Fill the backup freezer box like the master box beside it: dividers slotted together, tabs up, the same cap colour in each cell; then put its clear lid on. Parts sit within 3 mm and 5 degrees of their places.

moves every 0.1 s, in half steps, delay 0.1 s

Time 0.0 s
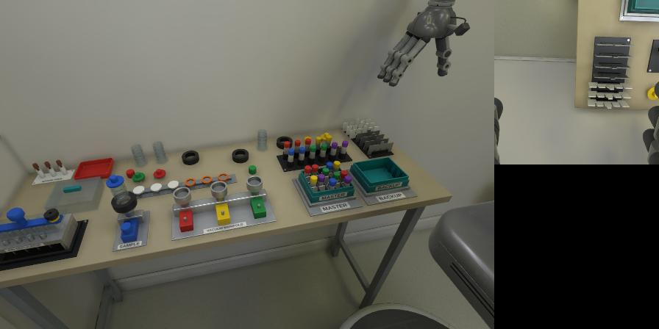C539 R623578451500600500402500483152t500408676i530590678m500590678r470590678e626481356

hold
Ri500503499r500503499
Ri500513494r500513494
Ri500520490r500520490
Ri500527483r500527483
Ri500521485r500521485
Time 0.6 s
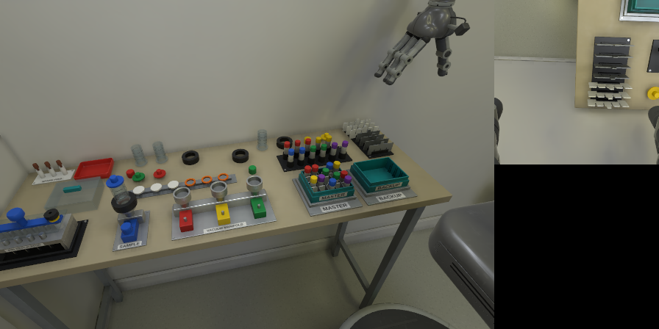C539 R623578451500600500402500483152t500408676i530606671m500590678r470606671e626481356

Ri500513490r500513490
Ri500507494r500507494
hold
Rt500501500i500501499m500499500r500501499
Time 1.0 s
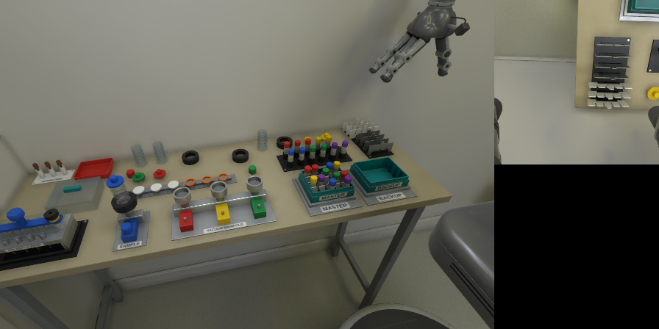C539 R623578451500600500402500483152t500407676i530624658m500590678r470624658e626481356

R496504500t500509500m500491500
R488510497t500512500m500488500
R476520495t500511499m500489499
R468530494500498500500t500509499m500490499
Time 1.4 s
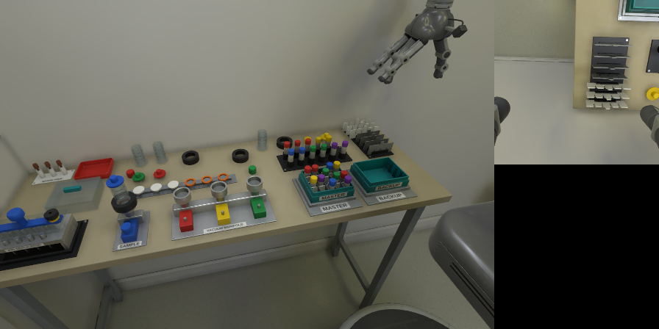C539 R621579451500600500401500483139t500417676i530625657m500579679r470625657e626481356

R464536494t500507500m500491500
R462540494t500507500m500495500
R460542494500498502500t500500501
R460540496t500503501i500496503m500487501r500496503
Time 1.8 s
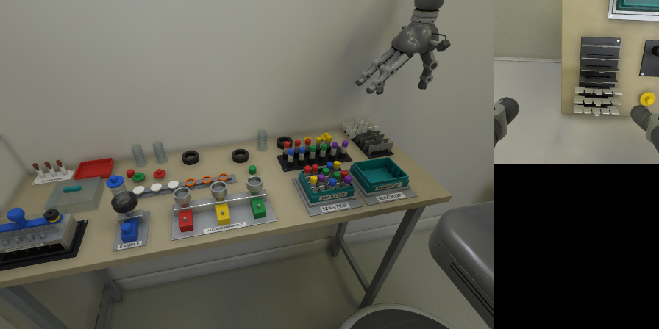C539 R613588449500600500402500482121t500426676i530625657m500570678r470625657e624482358

R466540498t500500499i500499500m500499500r500499500
R468542498t500504499i500501499r500501499
R472542500t500503499
R476542503500498502500
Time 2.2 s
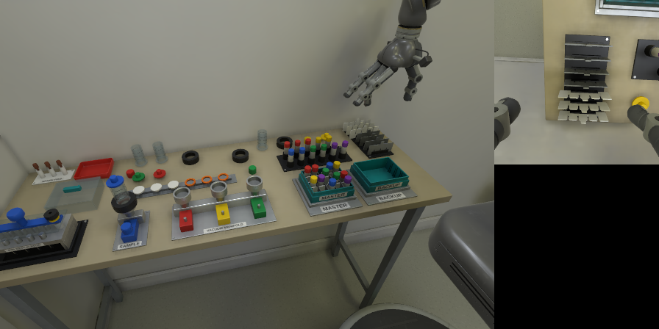C539 R605597449499600499402499481117t500427676i530624657m500567678r470624657e621484361

R478540505
R480538507
R484538507
R489538509
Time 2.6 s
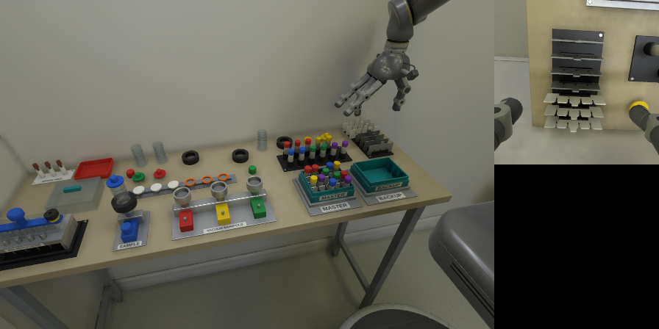C539 R600606450499600499402499480116t500429676i530625657m500568678r470625657e620487366

R493534512
R495524510
R498514504
hold
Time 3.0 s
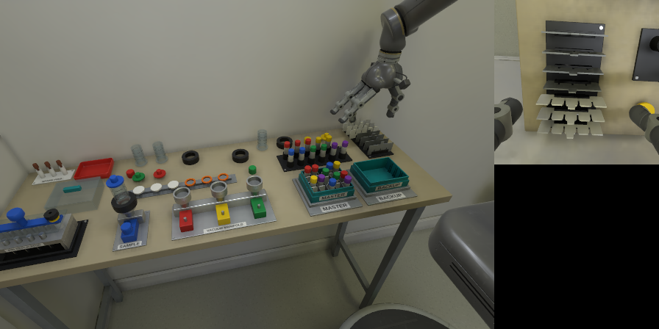C539 R599613452499600499402499480116t500429676i530625657m500568678r470625657e619490371

hold
R500500500
hold
R499512510
R500532526
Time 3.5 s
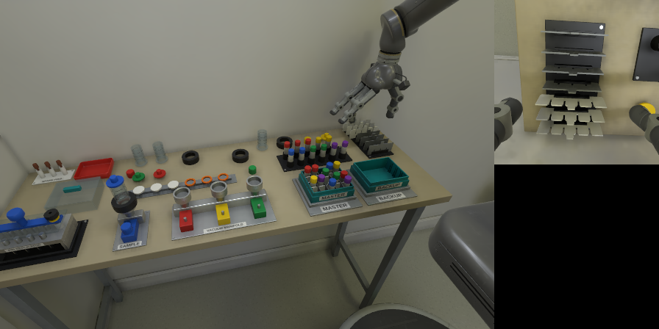C539 R599613452499600499402498480116t500429676i530625657m500568678r470625657e619490371

R502548530
R503552524
R501544512
R502538504
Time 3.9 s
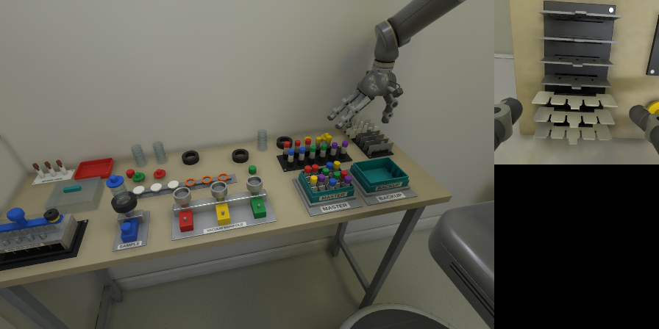C539 R599622458499600499402498480116t500429676i530625657m500568678r470625657e618497379

R502526500
hold
hold
hold
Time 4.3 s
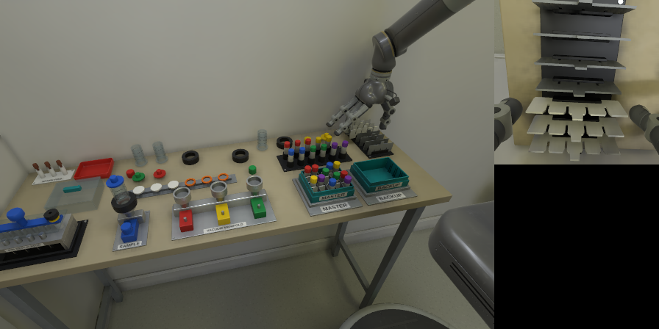C539 R599628458499600499402499480116t500429676i530625657m500568678r470625657e618499382

hold
Rt500506500m500495500
hold
Rm500495500
Rm500495500
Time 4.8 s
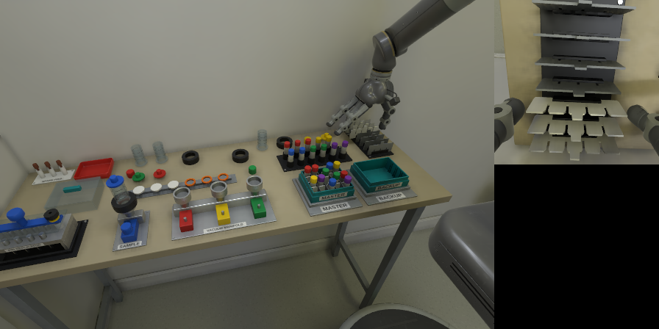C539 R599628458499600499402498480109t500433676i530625657m500565678r470625657e618499381

Rm500495500
Rt500500501i500499501r500499501
Rt500503501i500494506m500493501r500494505
Ri500493506r500493506
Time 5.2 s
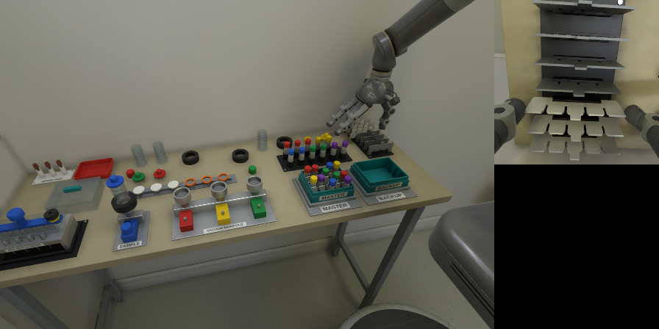C539 R599628458499600499402499480106t500433676i530624657m500562678r470624657e618499381

R500496500t500507500i500492506m500492500r500492506
R500478500i500492506r500492506
R498456498500506500500i500492506r500492506
R497440486500522500500t500505500i500492505r500492505
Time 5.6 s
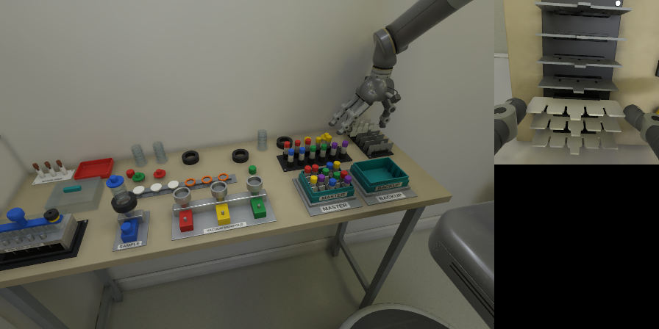C539 R599624458499600499402499481104t500434676i530614665m500562678r470614665e618498381

R496438472500540500500i500492505r500492505
R494458460500556500500i500493504r500492505
R495482452500568500500i500493504r500493504
R493496449500572500500
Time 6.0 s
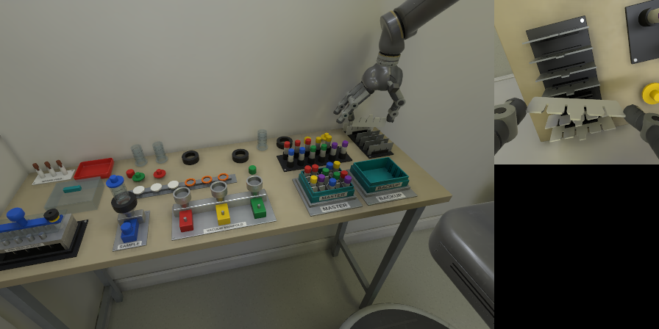C539 R598614451498600501401498516104t500434676i530605671m500561678r470604671e617491371

R493500449498572500500
R493500449498572500500
R493500451498572500500
R493500449498572500500
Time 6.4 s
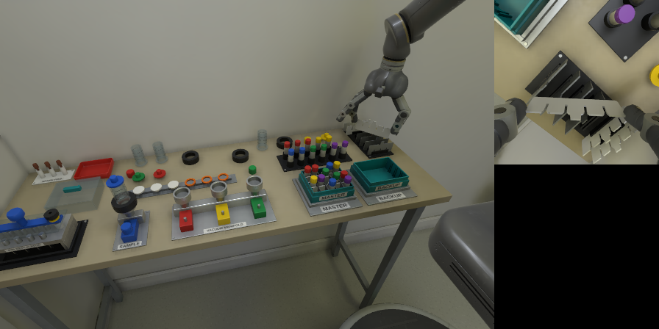C539 R597614440499600501425498566104t500434676i530601673m500561678r470601673e613485363

R493500449498572500500
R493500449500572498500
R493500449500572498500
R493498449500572500500
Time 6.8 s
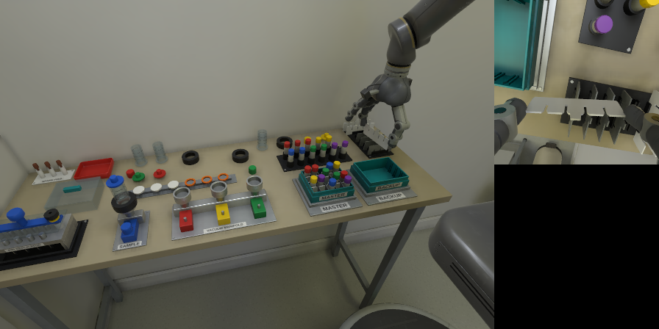C539 R595614428500600501472499596104t500434676i530601673m500561678r470601673e610481354

R493500449498572500500
R493500449498572500500
R493500451500572500500
R493500449500572500500
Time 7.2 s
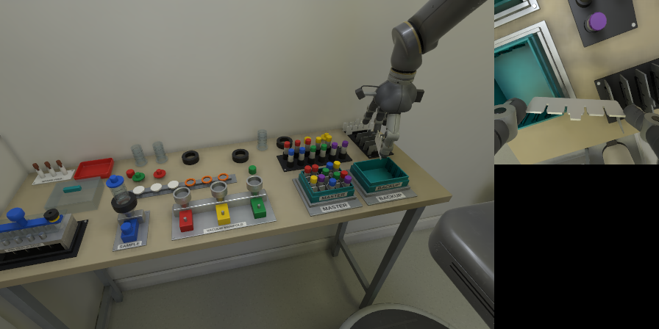C539 R594614417500600501528499596104t500434676i530601673m500561678r470601673e608478346

R493500449500572500500
R493500449500572500500
R493500449498572500500
R493500451498572500500
